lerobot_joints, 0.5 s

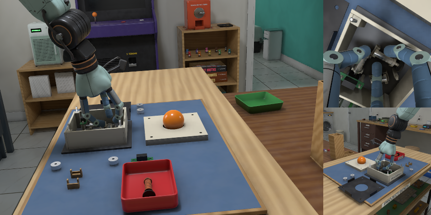R joints 0 22 114 26 24 67, 481 43 58, 22 18 -96, 1 -98 -18, 25, tips 0 -20 146, 18 11 146, -18 10 146. Torso joints 256. Base. Camera 583 -799 388, 4 94 -35, 100 -7 -6
{"j1.pos": 0.2, "j2.pos": 22.4, "j3.pos": 113.9, "j4.pos": 26.5, "j5.pos": 24.0, "j6.pos": 67.1, "grip.pos": 18, "thumb_x.pos": 0.0, "thumb_y.pos": -20.4, "thumb_z.pos": 146.3, "index_x.pos": 17.9, "index_y.pos": 10.7, "index_z.pos": 146.1, "middle_x.pos": -18.3, "middle_y.pos": 10.2, "middle_z.pos": 146.4, "t1.pos": 256.2, "forward.pos": 0.0, "left.pos": 0.0, "turn_left.pos": 0.0}

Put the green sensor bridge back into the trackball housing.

{"j1.pos": 1.2, "j2.pos": 18.1, "j3.pos": 111.1, "j4.pos": 20.0, "j5.pos": 30.9, "j6.pos": 60.6, "grip.pos": 18, "thumb_x.pos": 0.0, "thumb_y.pos": -20.9, "thumb_z.pos": 146.9, "index_x.pos": 18.0, "index_y.pos": 10.8, "index_z.pos": 146.1, "middle_x.pos": -18.2, "middle_y.pos": 10.0, "middle_z.pos": 146.5, "t1.pos": 256.2, "forward.pos": -0.1, "left.pos": -0.2, "turn_left.pos": 0.0}
